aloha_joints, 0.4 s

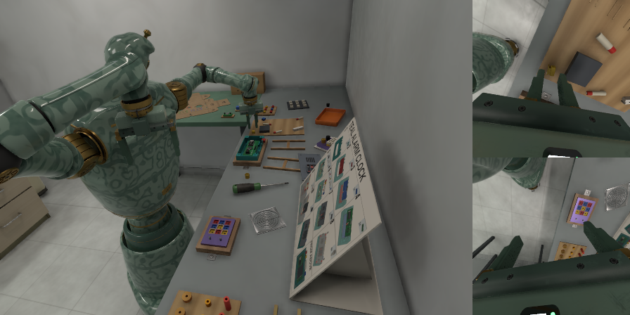R joints 147 49 -91 127 -90 120 -86, 346 -182 1081, -1 0 -100, 82 57 -1, 110. L joints 95 105 -87 123 119 -101 -14, 337 494 848, -1 1 -100, 89 46 0, 25. Torso joints 205. Base. Camera 820 -619 1404, -41 75 -51, 91 40 -12
[1.655, 1.836, -1.526, 2.143, 2.074, -1.755, -0.240, 0.23, 2.559, 0.853, -1.592, 2.211, -1.566, 2.102, -1.495, 1.00, 0.205, 0.000, 0.000, 0.000]

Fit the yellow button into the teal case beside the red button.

[1.629, 1.824, -1.588, 2.134, 1.986, -1.653, -0.277, 0.23, 2.559, 0.853, -1.592, 2.211, -1.566, 2.102, -1.495, 1.00, 0.205, 0.000, 0.000, 0.000]
